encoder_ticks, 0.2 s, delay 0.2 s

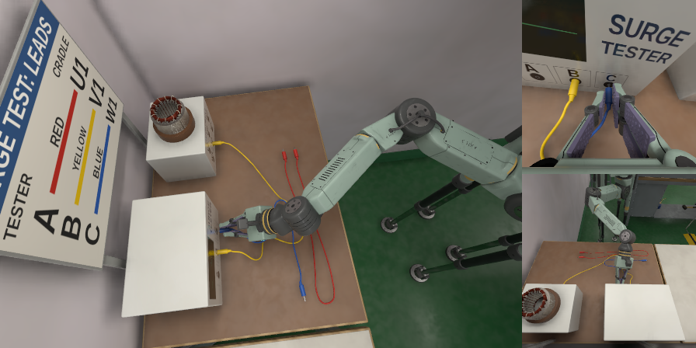R joints 57 103 -97 82 -121 55 50, 962 -243 907, 71 -32 -63, -25 -95 19, 12. Torso joints 592. Base. Camera 909 -29 1660, -11 -41 -91, -93 37 -5
2699,3219,941,2983,674,2670,2618,12,592,0,0,2048

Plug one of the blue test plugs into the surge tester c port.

2681,3212,939,2946,678,2659,2600,0,592,0,0,2048
